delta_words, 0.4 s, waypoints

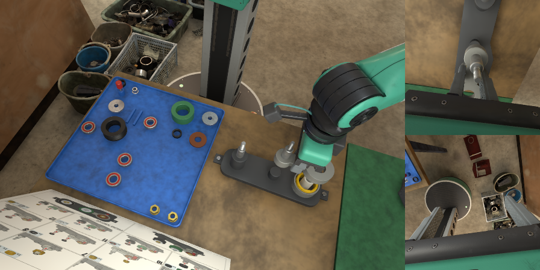R -435 311 689, 0 100 0, -90 0 44, 110. L 217 522 263, 0 100 0, 34 1 94, 23. Camera 1472, 3 85 52, 100 -4 0

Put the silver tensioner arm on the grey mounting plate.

R right 0 tipaway 0 L down 10 close 23
